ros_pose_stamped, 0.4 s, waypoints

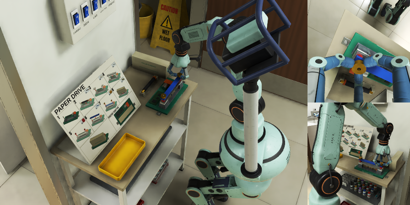R 327 -166 82, 0 0 -100, 16 99 0, 20, tips 0 -18 131, 17 8 131, -16 9 132. Base. Camera -7 1120 1272, 24 -65 -72, -94 -34 0
pose: {position: {x: 0.3270, y: -0.1659, z: 0.0822}, orientation: {x: -0.081, y: -0.997, z: -0.002, w: 0.000}}
gripper: {position: 0.0202}
thumb: {thumb_x: 0.0000, thumb_y: -0.0177, thumb_z: 0.1313}
index: {index_x: 0.0167, index_y: 0.0083, index_z: 0.1315}
middle: {middle_x: -0.0158, middle_y: 0.0085, middle_z: 0.1318}
base: {forward: 0.0000, left: 0.0000, turn_left: 0.000}

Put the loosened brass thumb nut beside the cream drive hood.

pose: {position: {x: 0.3270, y: -0.1659, z: 0.0842}, orientation: {x: 0.334, y: -0.943, z: -0.002, w: 0.001}}
gripper: {position: 0.0059}
thumb: {thumb_x: 0.0000, thumb_y: -0.0119, thumb_z: 0.1280}
index: {index_x: 0.0067, index_y: 0.0037, index_z: 0.1256}
middle: {middle_x: -0.0045, middle_y: 0.0032, middle_z: 0.1244}
base: {forward: 0.0008, left: 0.0006, turn_left: 0.000}
